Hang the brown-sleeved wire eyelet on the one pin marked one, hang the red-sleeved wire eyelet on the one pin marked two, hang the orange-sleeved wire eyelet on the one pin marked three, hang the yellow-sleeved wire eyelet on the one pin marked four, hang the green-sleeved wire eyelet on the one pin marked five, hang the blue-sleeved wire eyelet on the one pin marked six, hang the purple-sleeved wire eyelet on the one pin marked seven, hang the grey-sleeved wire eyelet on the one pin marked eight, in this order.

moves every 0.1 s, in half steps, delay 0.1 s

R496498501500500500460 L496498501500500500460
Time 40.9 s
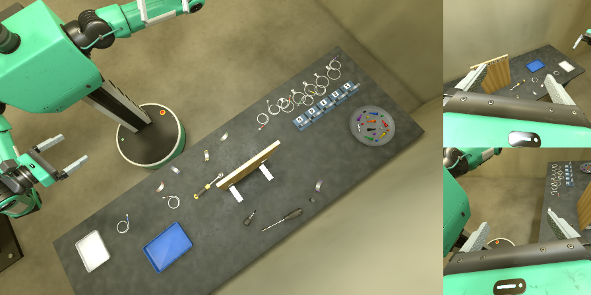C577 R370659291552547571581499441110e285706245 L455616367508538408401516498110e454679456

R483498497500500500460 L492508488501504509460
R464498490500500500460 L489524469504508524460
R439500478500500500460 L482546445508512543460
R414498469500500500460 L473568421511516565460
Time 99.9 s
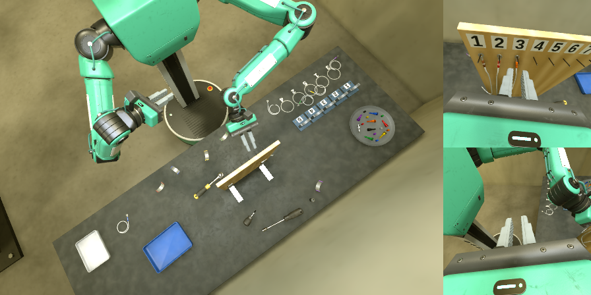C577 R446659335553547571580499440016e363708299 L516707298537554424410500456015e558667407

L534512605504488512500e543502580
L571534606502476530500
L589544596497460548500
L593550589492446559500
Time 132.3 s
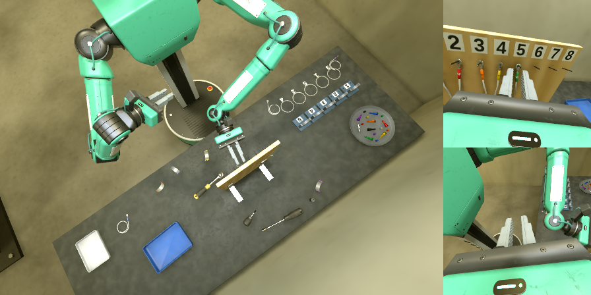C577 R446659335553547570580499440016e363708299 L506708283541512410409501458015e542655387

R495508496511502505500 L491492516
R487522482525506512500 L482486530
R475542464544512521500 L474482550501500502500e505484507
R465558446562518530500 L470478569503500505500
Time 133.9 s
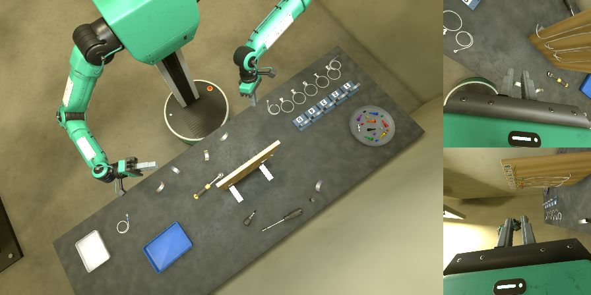C577 R420708280600497507503600494016e305724345 L523721353519591463459473413015e571651442

R437568402542582488500 L515508529
R430564407539582483500 L505502514
R425562413537582477500 L501500504
R422560416534582472500
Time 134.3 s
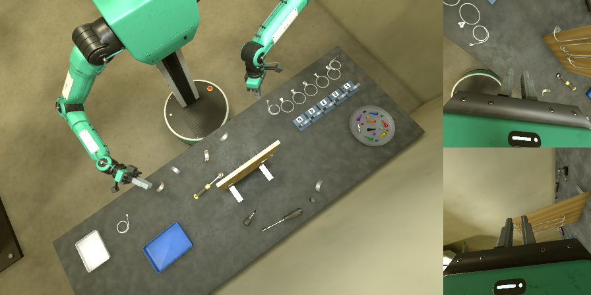C577 R407724259587498451515596522016e301727358 L526723360516594470464477409015e572652449

R418560421534582472500e514520500
R416560425535580470500e516510477
R414566428542578473500e516500457
R412572432548574474500e526498446
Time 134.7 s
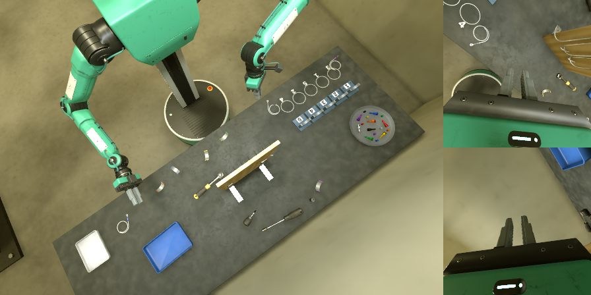C577 R390737242546503411548583528016e303730360 L526724360516594470464477409015e572653449

R413584438557568477500
R415592445566562479500
R422596454574552477500
R429598464578544475500
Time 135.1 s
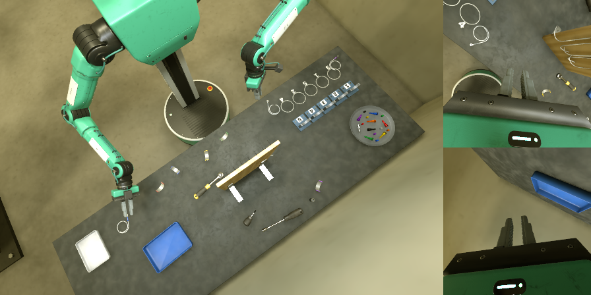C577 R372756228503536407574562526016e307729348 L526723360516594470464477409015e572653449

R436594474577534471500
R441588482574528466500
R454568490559520466500
R471552496543514468500
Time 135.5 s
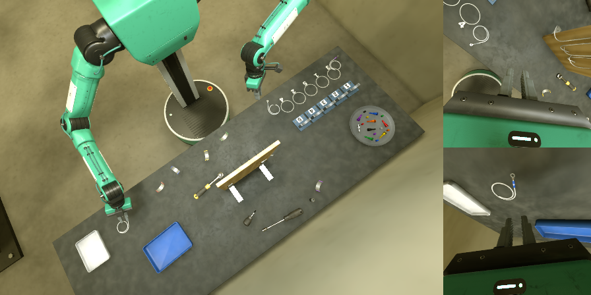C577 R358776222494580441591529530016e313724334 L526723360516594470464477409015e572653449

R481536501529510472500
R488524501521506478500
R494512502512504486500
R500504503505502494500
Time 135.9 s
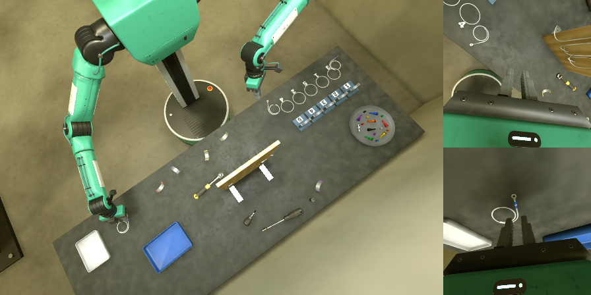C577 R353785221507592462596503527016e318723329 L526723360516594470464477409015e572653449

hold
hold
hold
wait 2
R500502503
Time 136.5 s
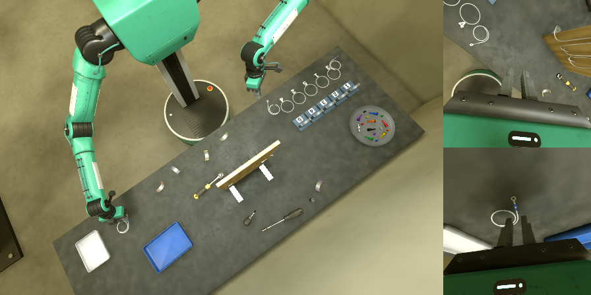C577 R353786221510593465597500526016e319723328 L526723360516594470464477409015e572653450

R500506503
R499508506
R501506504
R501506504
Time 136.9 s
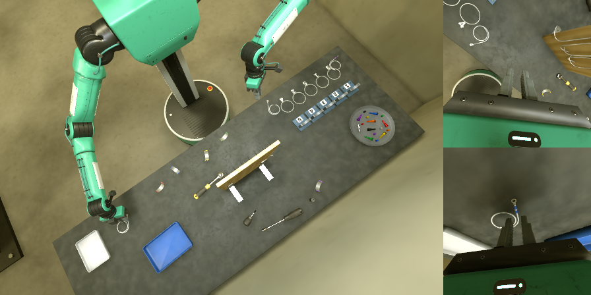C577 R352788221510593465597500526016e319724328 L526723360516594470464477409015e572653449

R500508503
R498508504
R499508506
R499506506501498502500
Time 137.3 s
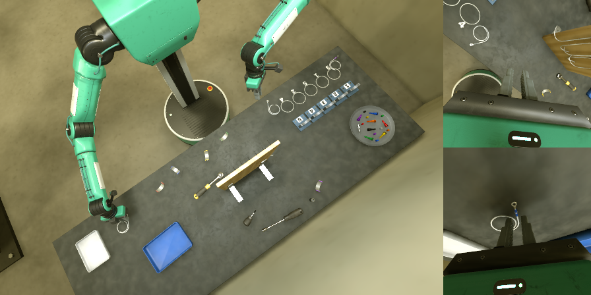C577 R352790221510593465597500526016e319725329 L526723360516594470464477409015e572653449

R499508506
R500506503500500500500
R501508504
R500506503
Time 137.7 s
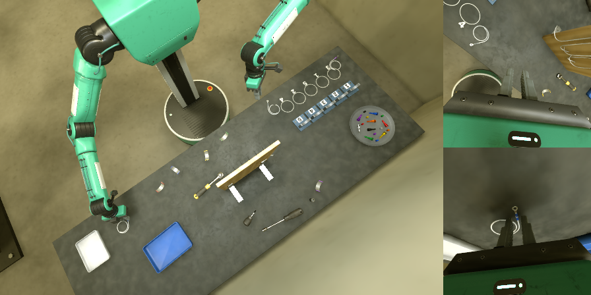C577 R352792222509593465596500527016e320725329 L526723360516594470464477409015e572653449

R500506503
R500504503
R501504504
R500504503
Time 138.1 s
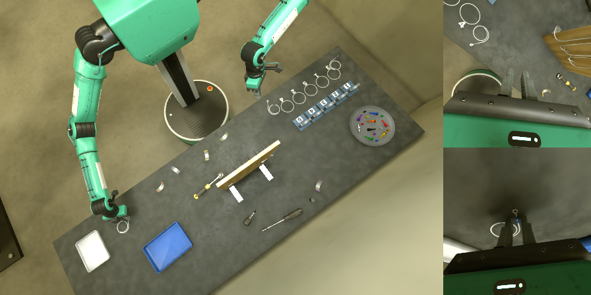C577 R352794222509593465596500527016e321726329 L526723360516594470464477409015e572653449

R501504502
R501504502
R501504502
R500498503
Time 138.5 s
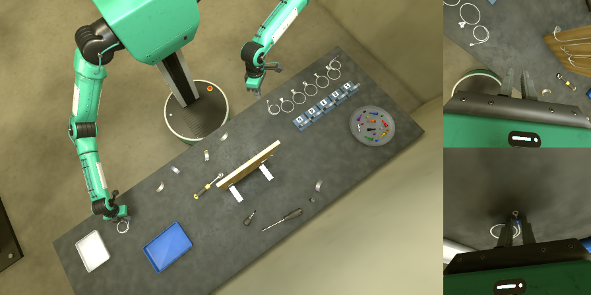C577 R352795222510593465596500527016e321726329 L526723360516594470464477409015e572653449

hold
hold
hold
hold
hold
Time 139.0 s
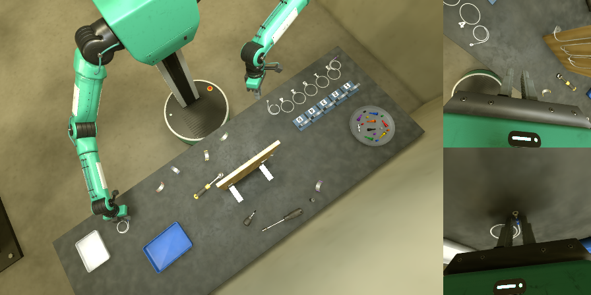C577 R352795222510593465596500527016e321726329 L526723360516594470464477409015e572653449

R501498502500500500484
hold
hold
hold
hold
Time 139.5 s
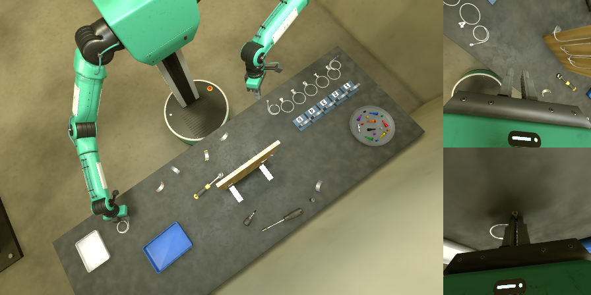C577 R352795222510593465596500527003e321726329 L526723360516594470464477409015e572653449

hold
R500478503
R500452503
R500418503498496501500
R501392504498488504500
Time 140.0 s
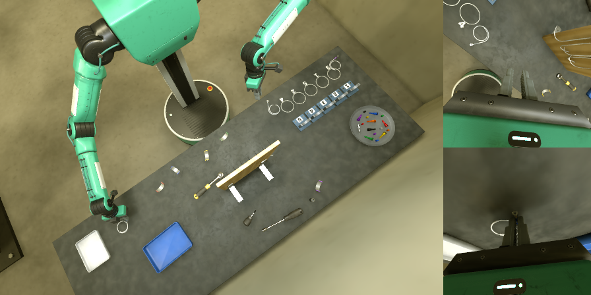C577 R352791222509593465596500527003e319725329 L526723360516594470464477409015e572653449

R502372503497474509500
R502364503498462514500
R501362502496446522500
R501362502494434526500
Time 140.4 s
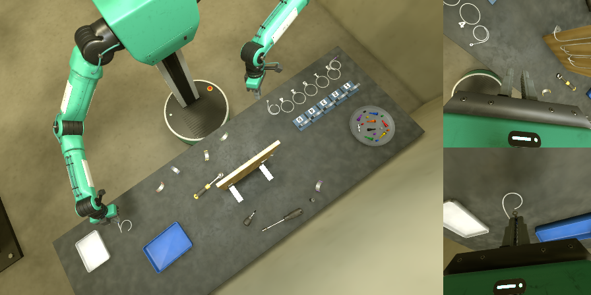C577 R352767222510593465590507542003e311715327 L526723360516594470464477409015e572653449

R503362505494428526500
R508362509494426526500
R519366516492426527500
R532370524491426526500
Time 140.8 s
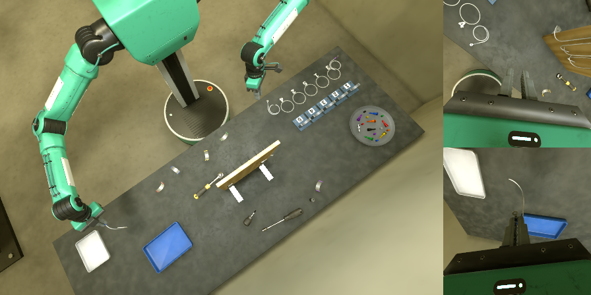C577 R353739222510593465557524579003e303698323 L526723360516594470464477409015e572653449

R552380537487426524500
R571394546483424521500
R589416555482424520500
R601434561479426519500
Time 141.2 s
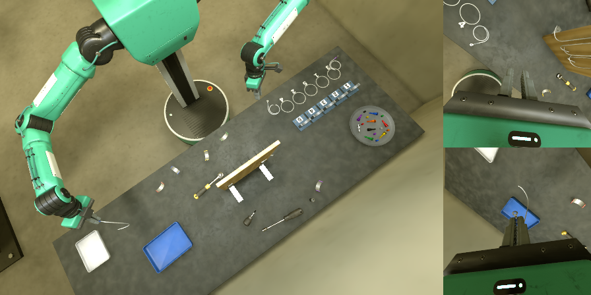C577 R363714229513592462502538592003e300686321 L526723360516594470464477409015e572653449

R610456567477426519500
R615472571474426518500
R618486571472426519500
R618492571470428521500
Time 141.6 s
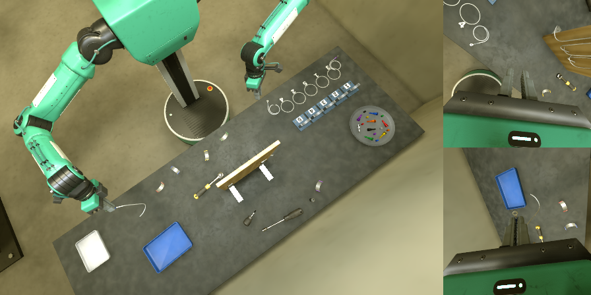C577 R385704242522587456450549572003e302686319 L526723360516594470464477409015e572653449

R619494573467430523500
R619496573466432524500
R616496573464434525500
R616494573462434526500
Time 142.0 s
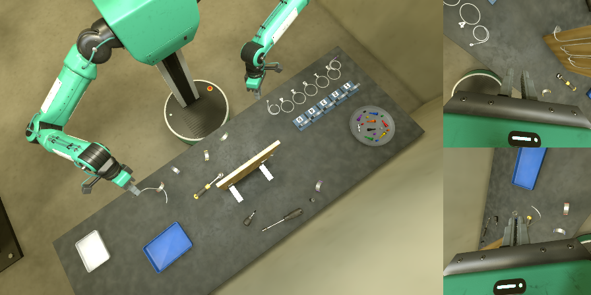C577 R410703257532581450416549525003e310692314 L526723360516594470464477409015e572653449

R618494571461434527500
R618494571461436527500
R616494573459440529500
R615494574458444527500e601528466
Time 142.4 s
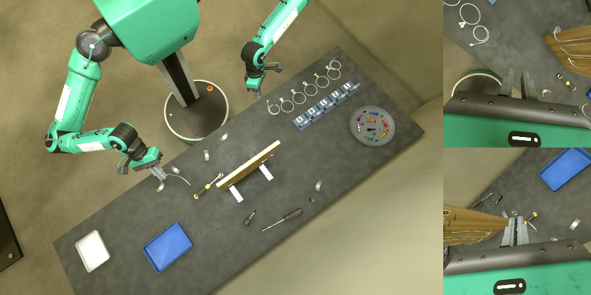C577 R434702271541573446409530471003e326698306 L526723360516594470464477409015e572653449

R614494572462454522500
R615494571468464513500
R615494571476476504500
R616496568483486497500
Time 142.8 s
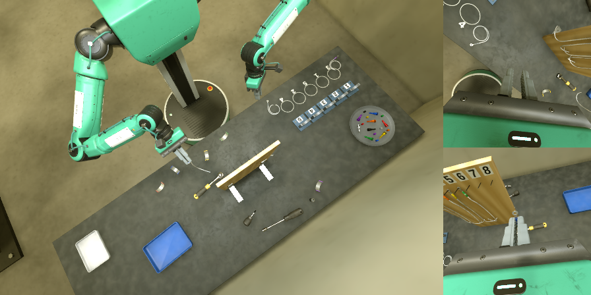C577 R458701286550564442422503437003e348703299 L526723360516594470464477409015e572653449

R616504544488494494500
R609512517493496493500e602526510
R587518488
R559520469
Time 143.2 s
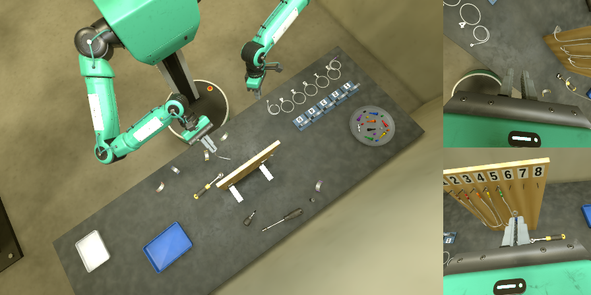C577 R483702296555557439427499432003e372708299 L527723360516594470464477409015e572653449

R533516463500500497500
R517512469
R506506481
hold
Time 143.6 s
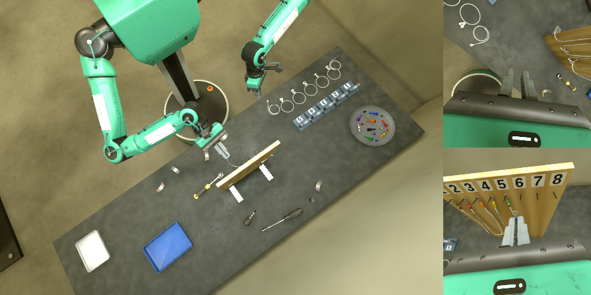C577 R492705289556557440427499432003e378709300 L527723360516594470464477409015e572653450

hold
hold
hold
hold
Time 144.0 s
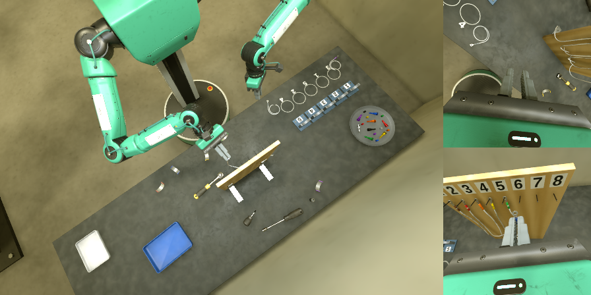C577 R493706289556557440427500432003e378709300 L527723360516594470464477409015e572653450

R494498499
hold
hold
hold
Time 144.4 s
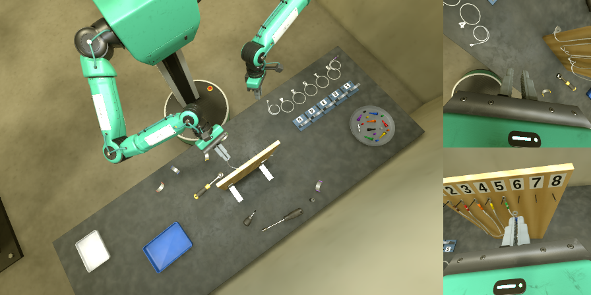C577 R492706288556557440427500432003e377709300 L527723360516594470464477409015e572653450

hold
hold
hold
hold
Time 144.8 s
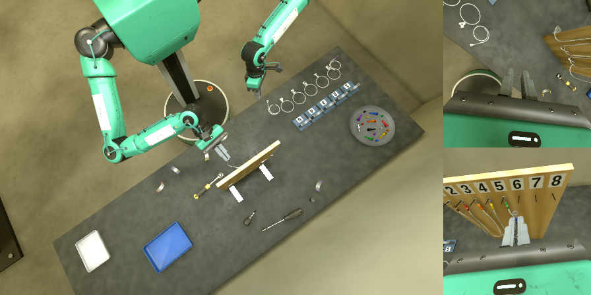C577 R492706288556557440427500432003e377709300 L527723360516594470464477409015e572653450

hold
hold
hold
hold
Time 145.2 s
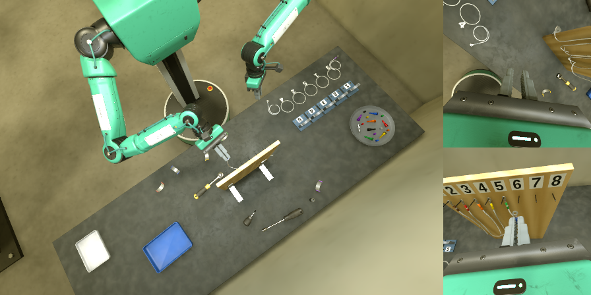C577 R492706288556557440427500432003e377709300 L527723360516594470464477409015e572653450

hold
hold
hold
hold
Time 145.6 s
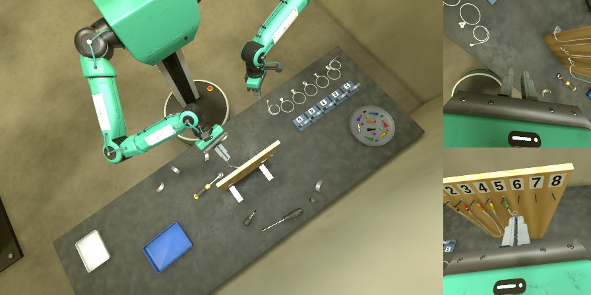C577 R492706288556557440427500432003e377709300 L527723360516594470464477409015e572653450

hold
hold
hold
hold
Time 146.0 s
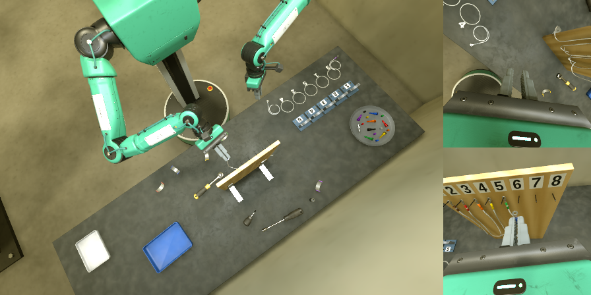C577 R492706288556557440427500432003e377709300 L527723360516594470464477409015e572653450

hold
hold
hold
hold
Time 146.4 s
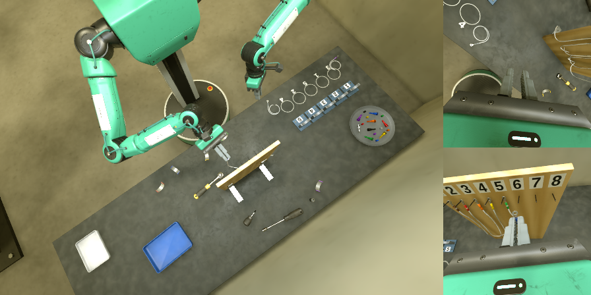C577 R492706288556557440427500432003e377709300 L527723360516594470464477409015e572653450

R501500494
R504502488
R504502485
R504502488
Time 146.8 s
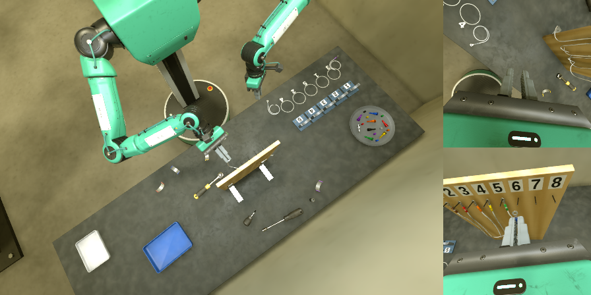C577 R493706286556557440427500432003e377709300 L527723360516594470464477409015e572653450

R504502488
R505502487
R504500488
R503500491
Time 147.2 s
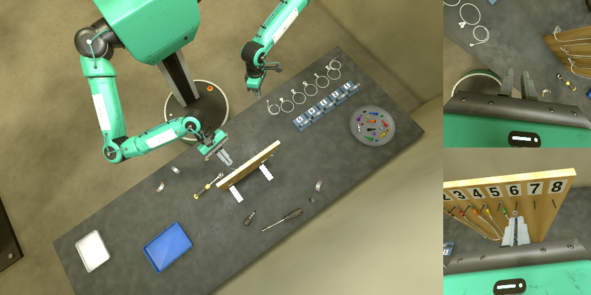C577 R495707283556557440427500432003e378709299 L527723360516594470464477409015e572653450

R504502492
R504504492
R506504491
R506504488
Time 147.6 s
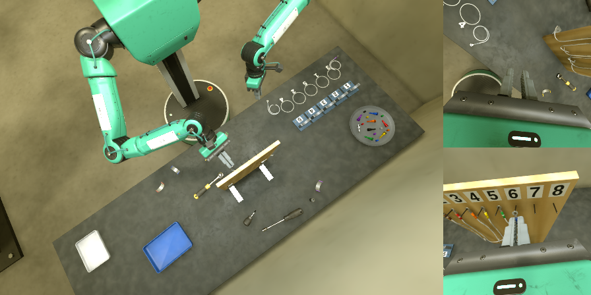C577 R496708281556557440427500432003e378708299 L527723360516594470464477409015e572653450

R508504487
R508504487
R504502492
hold
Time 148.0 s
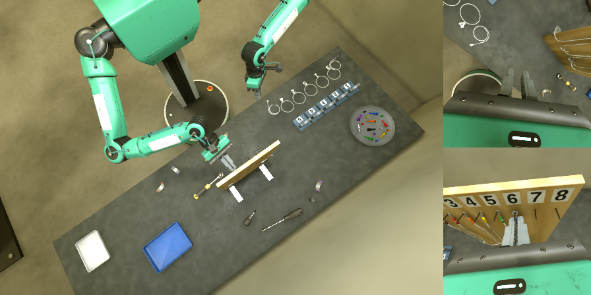C577 R498709278556557440427500432003e379708299 L527723360516594470464477409015e572653450

hold
hold
hold
hold
R497498500500500500514
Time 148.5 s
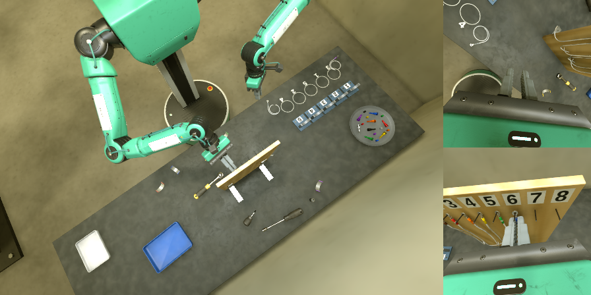C577 R498709278556557440427500432003e380708299 L527723360516594470464477409015e572653450

R497498500500500500512
hold
hold
R492496510 L505500507495498503500
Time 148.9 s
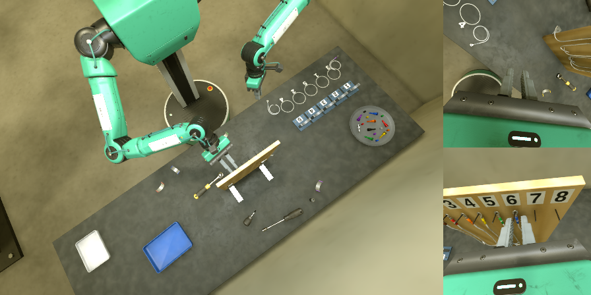C577 R498709278556557440427500432015e380708299 L527723360516594470464477409015e572653450

R484490523 L521504517486492507500
R470484538 L533506523470482516500
R461480549 L538504523450472530500
R440484557503502505500e471504501 L539500521434466538500
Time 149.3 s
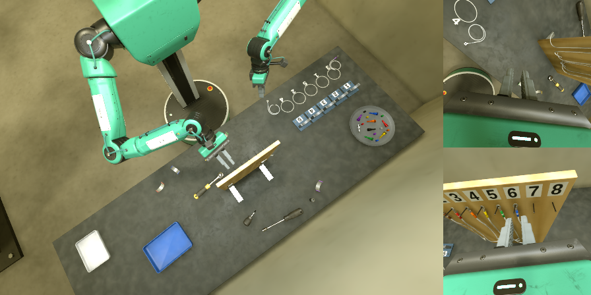C577 R494707283556557440427500432015e378708299 L531725363512590457475461411015e573656461

R413492558511502512500e458502500 L542498522426466541500
R405502546513502515500 L543498524435472536500
R416512527513504515500 L543502526451482524500
R430516512514504512500 L544502525461488515500
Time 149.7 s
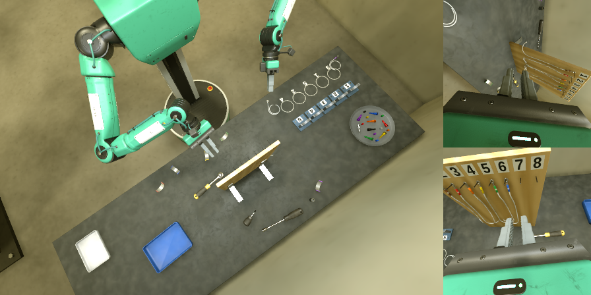C577 R478706294551564443426498432015e369708299 L541725368505563422508422438015e567666493

R437518507514502512500 L545504527466488511500
R424520509514502517500 L559510542473486504500
R397528516518504522500 L582518562485484493500
R379532519520506522500 L601522576498482480500
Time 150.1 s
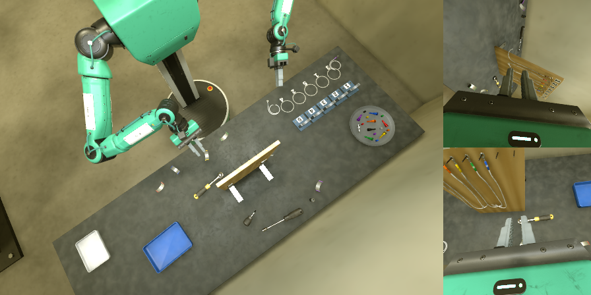C577 R463711295542575449425497434015e359707299 L553727376510545411517411457015e561667508

R372534519523506523500 L608526578508484470500
R372534516524504524500e406480522 L611528579519490460500
R375534516523504526500 L612530578527498452500
R384532515520504522500 L612532580537506445500
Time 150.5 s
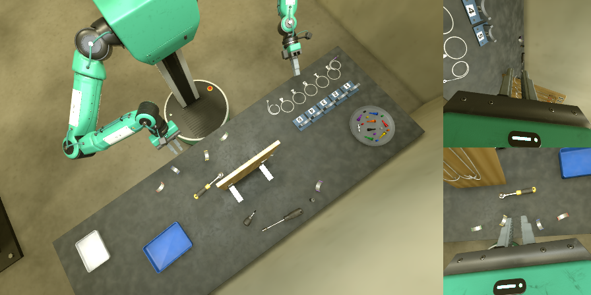C577 R437718299527588461424494435015e339703302 L576733392528548417500413451015e554662518

R400526514515504519500 L610534584547514441500
R425518511510502510500 L603532582550520443500
R447512508 L601530578554524445500
R466508504502500503500 L600530577557524448500
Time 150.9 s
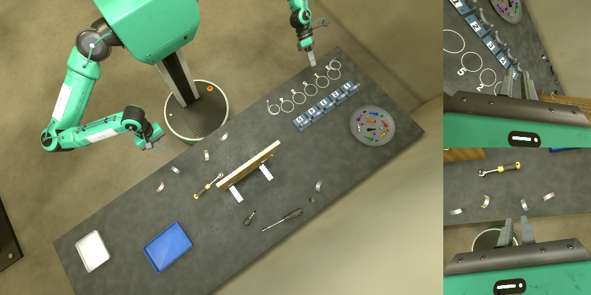C577 R418723301517593469423492436015e321696308 L599740410541559431463441428015e552656521

R484504501 L598528578558520454500
L600528581562510459500
L607530587564494463500
L607530591560474468500
